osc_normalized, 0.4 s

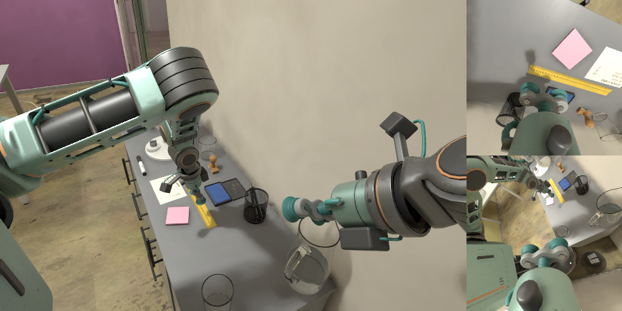R 485 -40 1278, -22 67 -71, 89 -15 -42, 40. L 482 385 928, 19 5 -98, -8 100 3, 40. Camera 282 -209 1541, 39 71 -59, 89 -46 3

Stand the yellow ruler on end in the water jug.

[0.000, 0.000, 0.000, 0.000, 0.000, 0.000, -1.00, 0.151, 0.003, -0.417, -0.057, 0.272, -0.088, -1.00]
